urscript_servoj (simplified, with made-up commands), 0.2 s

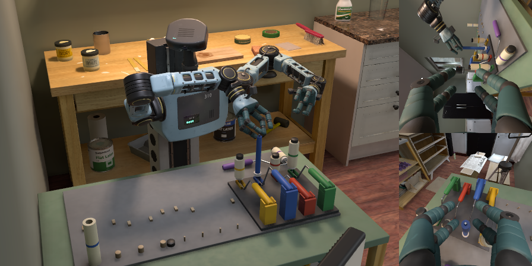R joints 133 24 -99 110 -104 75 -6, 510 0 219, 80 10 -59, 13 -99 1, 35, tips 18 -26 131, 19 25 131, -19 21 130, -19 -20 130. L joints 72 123 -79 124 10 59 81, 363 310 177, 49 -87 -1, -2 0 -100, 34, tips 18 26 131, 19 -25 130, -19 -25 131, -19 25 131. Torso joints 510. Base. Camera 1610 -910 950, -76 46 -46, 53 85 -1
right: servoj([2.3193, 0.4140, -1.7359, 1.9227, -1.8196, 1.3088, -0.1078])
right: rq_move(176)
right: set_thumb([0.018, -0.026, 0.131])
right: set_index([0.019, 0.025, 0.131])
right: set_middle([-0.019, 0.021, 0.130])
right: set_ring([-0.019, -0.020, 0.130])
left: servoj([1.2598, 2.1495, -1.3769, 2.1696, 0.1821, 1.0306, 1.4122])
left: rq_move(176)
left: set_thumb([0.018, 0.026, 0.131])
left: set_index([0.019, -0.025, 0.130])
left: set_middle([-0.019, -0.025, 0.131])
left: set_ring([-0.019, 0.025, 0.131])
set_torso([0.510])
set_base([0.000, 0.000, 0.0000])

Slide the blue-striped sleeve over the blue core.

right: servoj([2.3707, 0.4922, -1.7165, 1.8920, -1.7371, 1.3297, -0.2085])
right: rq_move(152)
right: set_thumb([0.018, -0.031, 0.131])
right: set_index([0.019, 0.031, 0.131])
right: set_middle([-0.019, 0.031, 0.131])
right: set_ring([-0.019, -0.031, 0.131])
left: servoj([1.2600, 2.1502, -1.3738, 2.1713, 0.1819, 1.0290, 1.4151])
left: rq_move(175)
set_base([0.000, 0.000, 0.0001])
